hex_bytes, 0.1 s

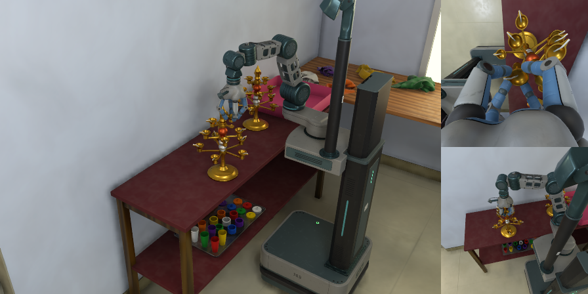R 54 943 1862, 0 100 0, -15 0 99, 33, tips 0 -20 157, 32 0 157, 0 32 157, -20 0 157. Base. Camera 1273, 0 51 86, 100 0 0

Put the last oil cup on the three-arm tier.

7FE7F983F7E67EE7EAE43800800800800800800800800800800800800800800800
